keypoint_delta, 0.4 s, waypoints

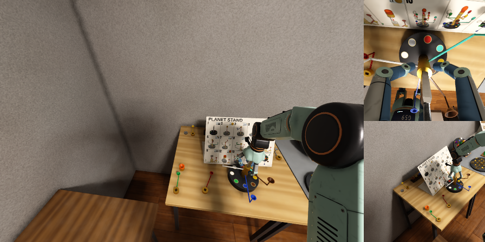R 348 614 404, 4 100 0, 87 -3 -50, 43, tips 0 -30 146, 25 15 146, -25 14 146. Base. Camera 733, 0 61 79, 100 0 0

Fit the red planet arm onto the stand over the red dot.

R500473500496500502504500498t500499501i502501500m498501501 B500500500
